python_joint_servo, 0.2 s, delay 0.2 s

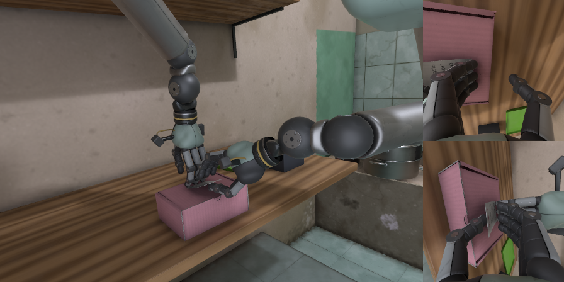R joints -16 10 -60 111 56 -24 2, 417 7 110, 88 11 -47, 48 -14 87, 16, tips 0 -18 145, 23 15 146, 0 16 147, -23 15 146. L joints 91 2 -124 86 -53 -5 -19, 525 -16 96, 15 -4 -99, 96 -23 16, 57, tips 0 38 145, 23 -37 146, 0 -37 146, -23 -37 147. Torso joints 895. Base. Camera 31 426 332, 65 -73 -22, -76 -65 -9
right.servo_j([-0.272, 0.168, -1.040, 1.939, 0.985, -0.411, 0.029])
right.gripper.move(0.016)
right.move_thumb(0.000, -0.018, 0.145)
right.move_index(0.023, 0.015, 0.146)
right.move_middle(0.000, 0.016, 0.147)
right.move_ring(-0.023, 0.015, 0.146)
left.servo_j([1.593, 0.038, -2.171, 1.495, -0.919, -0.084, -0.331])
left.gripper.move(0.057)
left.move_thumb(0.000, 0.038, 0.145)
left.move_index(0.023, -0.037, 0.146)
left.move_middle(0.000, -0.037, 0.146)
left.move_ring(-0.023, -0.037, 0.147)
torso.move(0.895)
base.move(0.000, 0.000, 0.000)

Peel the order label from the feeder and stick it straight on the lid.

right.servo_j([-0.277, 0.167, -1.043, 1.942, 0.988, -0.409, 0.024])
right.gripper.move(0.014)
right.move_thumb(0.000, -0.016, 0.145)
right.move_index(0.023, 0.016, 0.146)
right.move_ring(-0.023, 0.016, 0.146)
left.servo_j([1.582, 0.035, -2.181, 1.497, -0.911, -0.106, -0.329])
left.gripper.move(0.061)
left.move_index(0.023, -0.040, 0.148)
left.move_middle(0.000, -0.041, 0.148)
left.move_ring(-0.023, -0.040, 0.148)
